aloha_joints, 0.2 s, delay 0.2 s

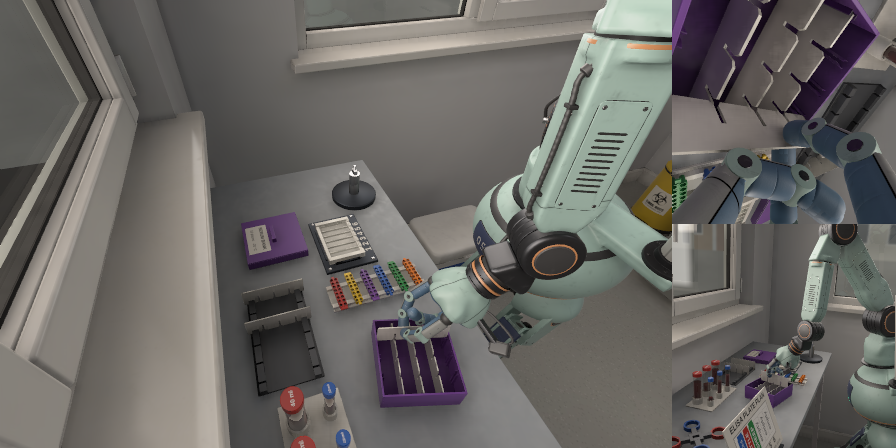R joints -36 24 143 62 -36 -16, 359 139 76, 57 -15 -81, 79 -19 59, 13, tips 0 28 101, 7 4 146, -7 3 146. Torso joints 269. Base. Camera 565 369 595, -23 -68 -69, -95 32 -1
[-0.621, 0.411, 2.489, 1.082, -0.625, -0.274, 0.09, 0.000, 0.028, 0.101, 0.007, 0.004, 0.146, -0.007, 0.003, 0.146, 0.269, 0.000, 0.000, 0.000]

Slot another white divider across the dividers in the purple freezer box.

[-0.616, 0.491, 2.482, 0.990, -0.664, -0.166, 0.00, 0.000, 0.028, 0.101, 0.002, 0.003, 0.144, -0.001, 0.002, 0.143, 0.269, 0.000, 0.000, 0.000]
